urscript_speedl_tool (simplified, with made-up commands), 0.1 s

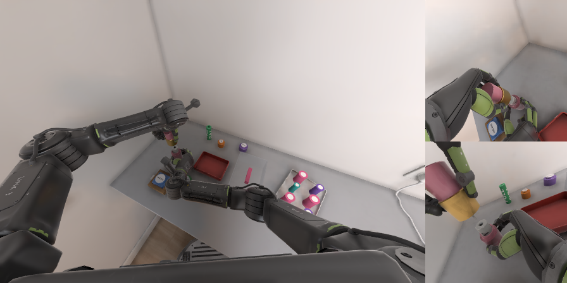R -173 585 408, -58 48 66, 76 2 65, 41, tips 16 18 124, 25 74 126, 6 73 125, -10 43 56, -22 42 51. L -180 457 414, 0 100 2, 76 2 -65, 39, tips 16 -19 124, 22 -73 125, 4 -73 125, -13 -67 121, -27 -69 109. Base. Head -3 50. Camera 639, 0 76 65, 100 0 0

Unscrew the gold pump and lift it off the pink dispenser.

right: speedl(in_tool([0.010, -0.007, -0.010, 0.00, 0.00, 0.00]), a=5)
right: rq_move(134)
right: set_thumb([0.000, -0.021, 0.001])
right: set_index([-0.005, 0.022, -0.001])
right: set_middle([0.002, 0.022, 0.000])
right: set_ring([0.000, 0.000, 0.000])
right: set_little([0.000, 0.000, 0.000])
left: speedl(in_tool([-0.071, -0.027, -0.085, -0.01, 0.02, 0.69]), a=5)
left: rq_move(190)
left: set_thumb([0.000, 0.000, 0.000])
left: set_index([0.000, 0.000, 0.000])
left: set_middle([0.000, 0.000, 0.000])
left: set_ring([0.000, 0.000, 0.000])
left: set_little([0.000, 0.000, 0.000])
set_base([0.000, 0.000, 0.00])
set_head([0.00, 0.00])
